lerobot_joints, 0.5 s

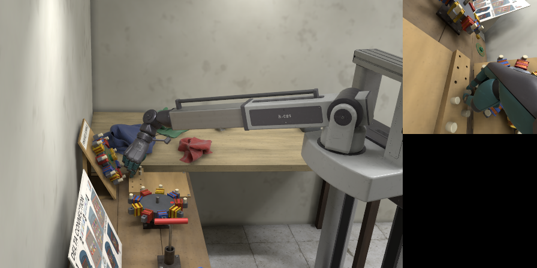R joints 50 74 288 41 -72 -118, 625 -503 37, 20 -17 -97, 64 77 0, 0, tips 15 40 121, 16 64 123, 6 35 84, -8 30 74, -17 31 66. Torso joints 715. Base. Camera 1131 1182 986, -39 -83 -40, -91 40 7
{"j1.pos": 49.8, "j2.pos": 73.8, "j3.pos": 287.7, "j4.pos": 41.2, "j5.pos": -71.8, "j6.pos": -117.6, "grip.pos": 0, "thumb_x.pos": 15.3, "thumb_y.pos": 39.8, "thumb_z.pos": 121.3, "index_x.pos": 15.9, "index_y.pos": 63.9, "index_z.pos": 122.5, "middle_x.pos": 6.1, "middle_y.pos": 35.0, "middle_z.pos": 83.6, "ring_x.pos": -8.4, "ring_y.pos": 30.2, "ring_z.pos": 74.3, "little_x.pos": -17.3, "little_y.pos": 30.9, "little_z.pos": 65.8, "t1.pos": 715.0, "forward.pos": 0.0, "left.pos": 0.0, "turn_left.pos": 0.0}

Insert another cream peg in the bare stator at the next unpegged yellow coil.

{"j1.pos": 49.8, "j2.pos": 74.9, "j3.pos": 283.8, "j4.pos": 40.9, "j5.pos": -72.5, "j6.pos": -116.9, "grip.pos": 0, "thumb_x.pos": 16.2, "thumb_y.pos": 50.0, "thumb_z.pos": 118.4, "index_x.pos": 16.7, "index_y.pos": 57.0, "index_z.pos": 121.4, "middle_x.pos": 6.6, "middle_y.pos": 33.0, "middle_z.pos": 78.5, "ring_x.pos": -8.2, "ring_y.pos": 28.2, "ring_z.pos": 67.0, "little_x.pos": -16.2, "little_y.pos": 30.8, "little_z.pos": 58.9, "t1.pos": 715.0, "forward.pos": -0.1, "left.pos": 0.2, "turn_left.pos": 0.0}
